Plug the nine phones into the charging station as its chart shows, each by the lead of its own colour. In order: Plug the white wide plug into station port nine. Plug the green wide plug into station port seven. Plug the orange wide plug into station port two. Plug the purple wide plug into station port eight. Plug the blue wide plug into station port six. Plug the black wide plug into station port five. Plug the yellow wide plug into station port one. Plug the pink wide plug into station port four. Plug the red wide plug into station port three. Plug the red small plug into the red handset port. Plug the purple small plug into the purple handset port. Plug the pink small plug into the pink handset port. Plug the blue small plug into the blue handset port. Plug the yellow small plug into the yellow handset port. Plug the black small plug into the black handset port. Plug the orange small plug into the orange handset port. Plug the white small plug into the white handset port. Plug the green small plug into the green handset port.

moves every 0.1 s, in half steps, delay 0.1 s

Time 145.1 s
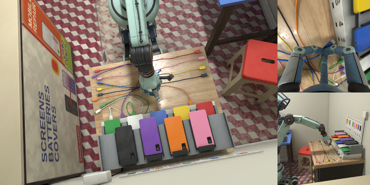C574 R499754315515591462433481428000t500492633i507504630m494506633e483669420

R453532479498536496500
R455530478498536496500t500506496i497499498m507494494
R471522475500528497500
R487514474500516500500
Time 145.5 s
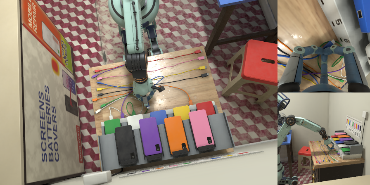C574 R489761309507591458416483449000t500492633i507504630m494506633e482672415

R497508483500508500500
R501502496
hold
hold
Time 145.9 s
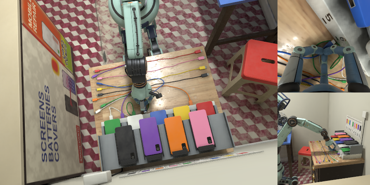C574 R488763306505591458413483454000t500492633i507504630m494506633e482673414

R500500500
hold
hold
hold
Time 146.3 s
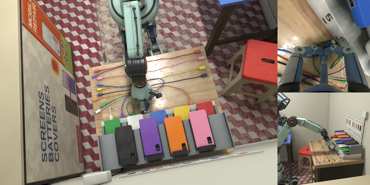C574 R488762306505591458413483454000t500492633i507504630m494506633e482673414

R499498494500500493500
R500498490500498486500
R501500488501498488500
R501500491
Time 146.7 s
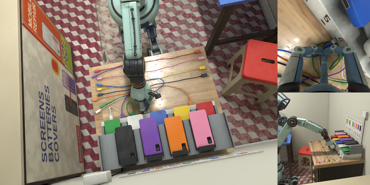C574 R489762305511590458412489453000t500492633i507504630m494506633e481674412

R501500491496500499500
R501500491491500499500
R501498491488500496500
R503496490485500497500i496498498m508493494
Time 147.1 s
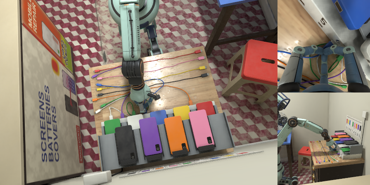C574 R489762303512588455412489453000t500492633i507504630m494506633e481674413

R502496487482500497500t500507495i495498497m509493493
R500496483482500497500t500508495i495497497m510493492
R500496480484502498500i495497496
R502498480488502499500
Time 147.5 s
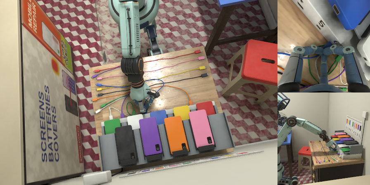C574 R489762302514582445412485455000t500492633i507503630m493505633e481672415

hold
hold
R501500488
R499500494
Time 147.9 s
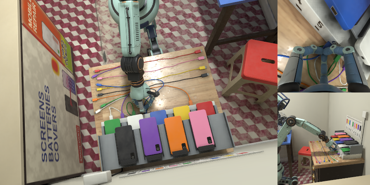C574 R489761302514580442412484456000t500491633i507503630m493505633e481672415

hold
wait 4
Rt500507495i496498497m509494493
Rt500501497i500501499m502497496
Rt500495499i505504502m495501499
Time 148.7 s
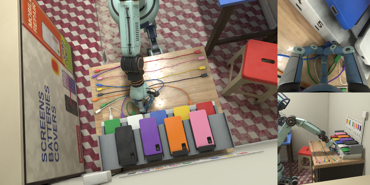C574 R489761302514580442412484456000t500491633i507503630m493505633e481672416

R501500496t500493500i507505503m493503500
Rt500493501m492503501
Rt500494502m496502501
Rt500498500
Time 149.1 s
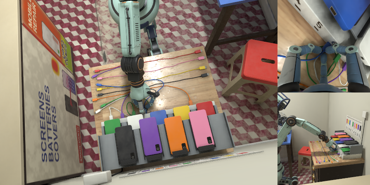C574 R489761301514580442412484456015t500483633i512507632m486508633e481672415

hold
Rt500501500i502501501
Ri503501501
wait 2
R497478510502494501500i503501501
R495458524502488501500
R496456537503476502500i501501500
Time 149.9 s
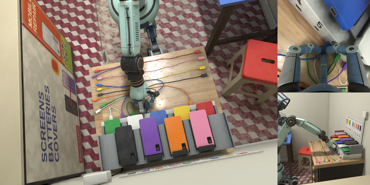C574 R489758303516580442413483453017t500484633i515508633m486508633e480670419

R498462540505466503500i499500500
R508472537507462505500
R518480533505462506500
R532490528503462507500
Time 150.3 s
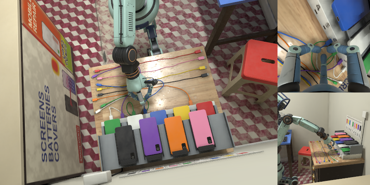C574 R490751311526583450428483433017t500484633i514508633m486508633e479667424

R543498526501464506500
R551502522503462507500
R555504519501462508500
R555506519500462507500
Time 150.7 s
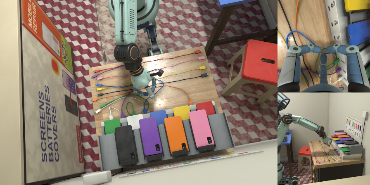C574 R500750317535585460451480415017t500484633i514508633m486508633e480667424

R554506521500464507500
R557506521500462507500
R555504519500462507500
R555504519501464506500
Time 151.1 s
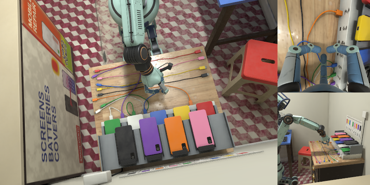C574 R513751322540587470478477405017t500484633i514508633m486508633e482668422

R555506519503464507500
R555506519500462507500
R557506521500462507500
R557504521500464507500
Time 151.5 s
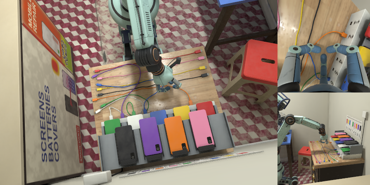C574 R525752326541589482507477403017t500484633i514508633m486508633e486670419

R555504519500464507500
R557506521501462506500
R557506521501462506500
R557504521500464507500
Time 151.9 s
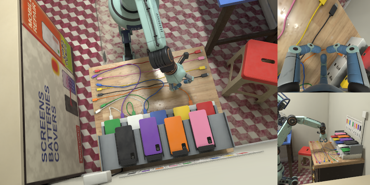C574 R536753330540591493532478408017t500484633i514508633m486508633e489672416

R557504521500464507500
R558504519500462507500
R556506518500462507500
R555506519500464507500
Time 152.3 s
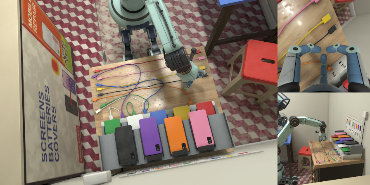C574 R550755336534594505561481423017t500484633i514508633m486508633e497677411

R550504519501468506500
R531502512500480503500
hold
R500500500500500500500
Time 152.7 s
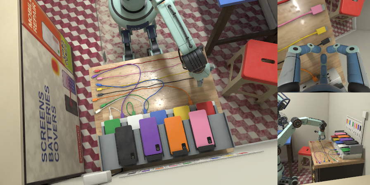C574 R558756339529595511575484436017t500484633i514508633m486508633e501681409

hold
R500500500
hold
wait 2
R503518502500502500500
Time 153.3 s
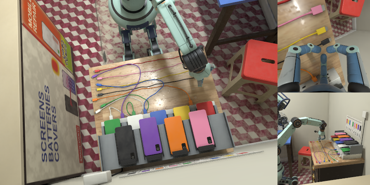C574 R558755339529595511575484436017t500484633i514508633m486508633e501681409

R505536506
R507540507500504500500
R505536506
R502528504
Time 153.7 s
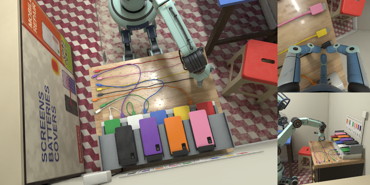C574 R559762340530595510574484434017t500484633i514508633m486508633e502681408

R500520500
R500512500
hold
hold
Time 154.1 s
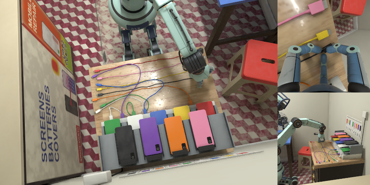C574 R559765340530595510573484434016t500484632i514508632m486508632e502681408

Rt500504500i496498500m504497500
hold
Rt500504501i496498501m504497500
Rm504498500
Rt500499500i497498501m500500499
Rt500500499i500500501m501499499
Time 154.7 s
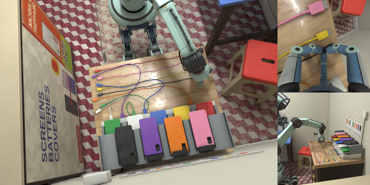C574 R560765340530595510573484434011t500487633i512507631m489506633e502681408

Rt500503498i497498499m505497497
Rt500506497i494497497m508496495
Rt500507496i492495495m510494493
hold
Rt500505497
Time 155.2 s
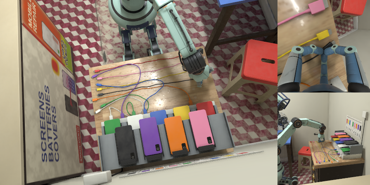C574 R559766340530595510574484434002t500491631i507504627m493505631e502681408

Ri497498500
R500498500
R500490500
R500474500t500504498i498499500m506495496
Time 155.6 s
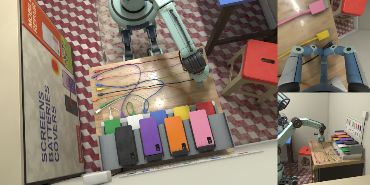C574 R559765340530595510574484434001t500491631i507503628m493505631e502681408

R500456500i499500501m505496497
R500448500t500504498i499500500
R500448500i498500500
R500462500m506496496
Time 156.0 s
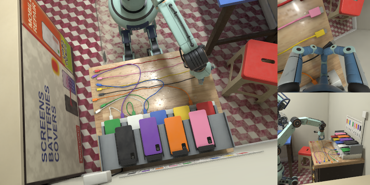C574 R559754340530595510574484434001t500491632i507503629m493505632e501679410

hold
R502496501
hold
R500500500
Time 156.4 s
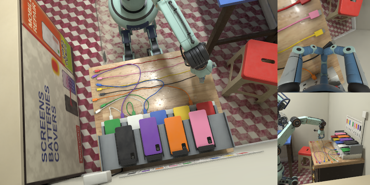C574 R559752341530595510574484434001t500491632i507504629m493505632e501679410

hold
hold
R485482507500514500500
R470464515501528498500
R462452522501534498500
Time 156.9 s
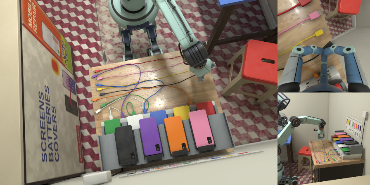C574 R556748342531595507566484427001t500491632i507504629m494505632e498675414

R461452521500536500500
R461450521500536500500t500505497i497499499m506495495
R461450521501536498500
R461452521501538498500
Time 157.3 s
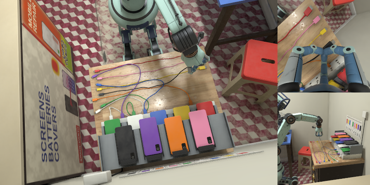C574 R548737346533594498543483411001t500491632i507504630m493505633e490667426

R460452518501538498500m507495495
R460458511500536500500t500506497i496498498m508494494
R460468501500536500500t500506496i495498497m508494493
R460484487501536498500t500505497i497499499m506495495
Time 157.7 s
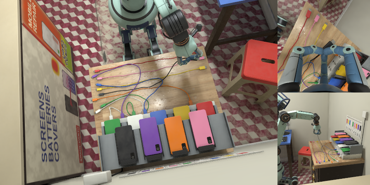C574 R539728349532594489516483403000t500492632i507504630m494505633e485662436

R459500471500536497500m507494495
R458516455498536499500
R457526443498536499500
R456534437498538499500
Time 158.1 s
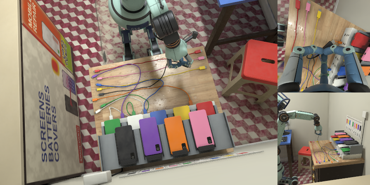C574 R531730341529594481492483402000t500491633i507503630m494505633e484662436

R458536438497538498500t500506497i496498498m507494494
R459542444497536498500t500507496i495498497m508494493
R461546448497536498500t500507495i494497496m509493492
R462552451497538498500t500508495m510492492
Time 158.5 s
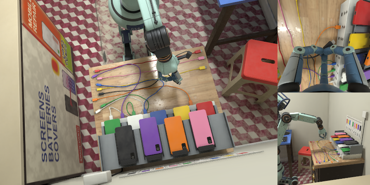C574 R520740326524593471461482410000t500492633i507504631m494506634e485665428

R464554457494536498500
R464550464494536498500
R465546470497536498500i493496495m510492491
R465542473498538496500
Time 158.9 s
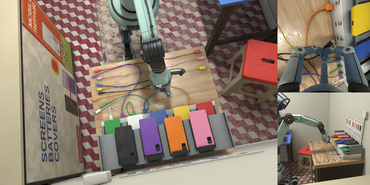C574 R513750318517591463440481423000t500492633i507504631m494506634e485667424

R465540477498538496500
R463540479498536496500t500507495i495497496m509493492
R466536478500534497500i494497496m510492492
R476526475500526497500t500506496i496498497m508493493
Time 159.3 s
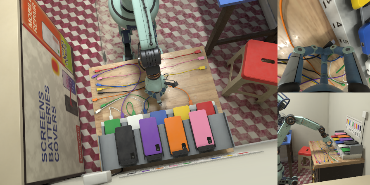C574 R504760312508591459418483445000t500492633i507504631m494506634e485670418

R487516474498516499500
R493508483499508502500
hold
hold
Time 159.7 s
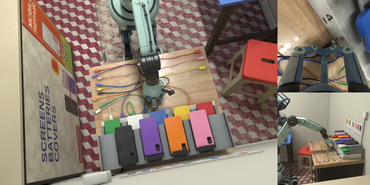C574 R501762309505591458414482452000t500492633i507504631m494506634e486672415

hold
hold
hold
hold
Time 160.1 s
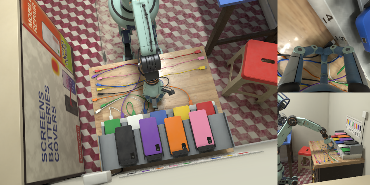C574 R501762309505590458414482452000t500492633i507504631m494506634e486672415

hold
hold
hold
R503500495498500506500
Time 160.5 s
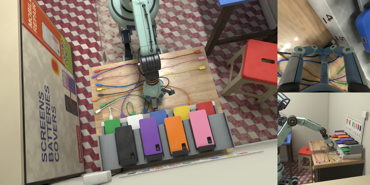C574 R501762309505590458414482452000t500492633i507504631m494506634e486672415

R505500489498500513500
R505500489
R503500492
R500498493496500499500
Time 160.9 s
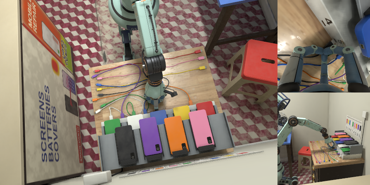C574 R502762307500590457415477452000t500492633i507504631m494506634e487673414

R501500491493500500500
R501498491488500499500
R501498488482500497500
R502498487481500496500t500507495i495497496m510493492
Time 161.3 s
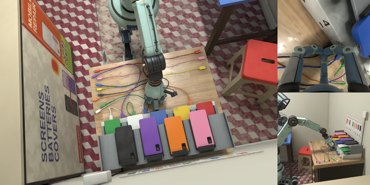C574 R502762305500586449415473454000t500492633i507503631m493505634e487673415

R503498485482500497500t500508495i494497496
R504498481485500497500t500508494i493497495m511493491
R504498481490500497500
R504496481
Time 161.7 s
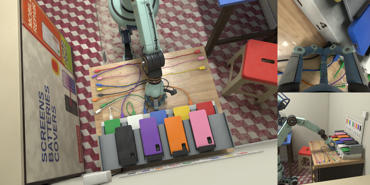C574 R503761304502581441415471457000t500491633i506503631m493505633e486672416

R503498482
R503498490
R501500496
R501500496497500500500
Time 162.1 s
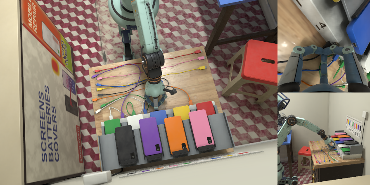C574 R503761304502580441415471457000t500491633i506503630m493505633e486671417

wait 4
Rt500507496i495498497m509493493
Rt500501498i500500499m503497496
Rt500495499i506504501m496501498
Rt500493500i507505502m493503499
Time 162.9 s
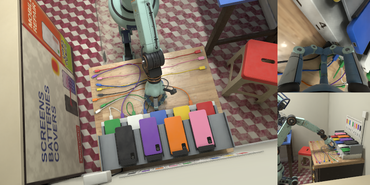C574 R503761304502580440415470457000t500491633i506503631m493505633e486671417

Rt500493501m493503500
Rt500494502
Rt500498501i502501501m498501501
Ri503501501
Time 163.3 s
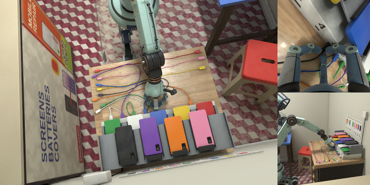C574 R503761303502580440415470457016t500483633i512507632m486508632e486671417

Rt500501500
hold
Ri503501501
hold
Ri504502502
R501490506500496500500
R498470516503492500500
R495460528504486501500i502501501
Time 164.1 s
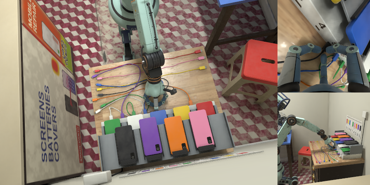C574 R503759304503580440416470456017t500484633i515509633m486508633e486670419

R493462534506474502500i499499500
R499468536506466502500i498499499
R504474535506464502500
R516482533505464503500
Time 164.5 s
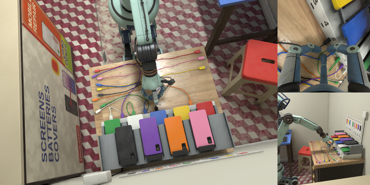C574 R502752312514582445427471438017t500484633i515508633m486508633e483665426

R525490530505464503500
R532496528505464506500
R537500527505464506500
R542504527504464505500
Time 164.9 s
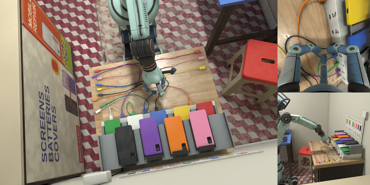C574 R507750318524584452444471422017t500484633i514508633m486508633e483665428

R542506527504466505500
R545506527504466505500
R545506527503464507500
R543506526503464507500
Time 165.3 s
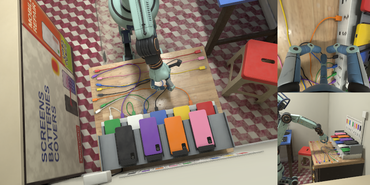C574 R519751325532587463472472408017t500484633i514508633m486508633e484665428

R543506526504464505500
R545506527505466506500
R545504527505466506500
R542504527504464505500
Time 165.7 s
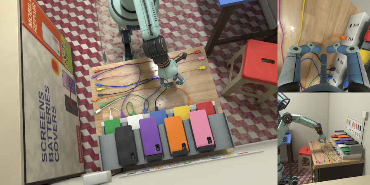C574 R529752331536590475499473404017t500484633i514508633m486508633e486666426

R543506526504464505500
R545506527503466507500
R545506527503466507500
R545504527504464505500
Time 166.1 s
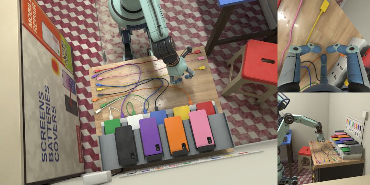C574 R538753337537592487526476406017t500484633i514508633m486508633e489668423

R545506527504464505500
R543506526504466505500
R545504527504466505500
R546506525504466505500
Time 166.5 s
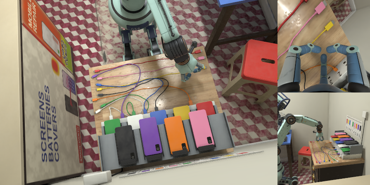C574 R548755344535594499551480416017t500484633i514508633m486508633e493670420

R543506523503466507500
R532504518502474504500
R515502510
hold
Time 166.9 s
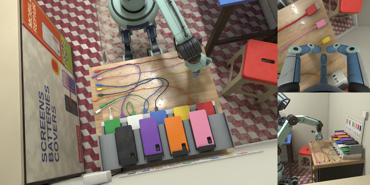C574 R556755348530595507568484428017t500484633i514508633m486508633e496673418

R500498500500500500500
hold
hold
hold
